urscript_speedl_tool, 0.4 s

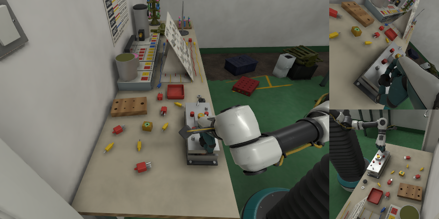R 110 466 351, 1 100 0, -13 0 99, 16, tips 17 25 106, 17 68 108, 7 44 68, -10 40 61, -21 40 55. Base. Camera 550, -3 67 74, 100 4 0

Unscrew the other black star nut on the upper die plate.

speedl(in_tool([0.000, 0.002, -0.002, -0.01, 0.00, -2.16]), a=5)
rq_move(253)
set_thumb([0.002, 0.005, -0.003])
set_index([0.002, -0.006, -0.004])
set_middle([0.000, 0.000, -0.011])
set_ring([0.000, 0.001, -0.007])
set_little([-0.001, 0.003, -0.007])
set_base([0.000, 0.000, 0.000])
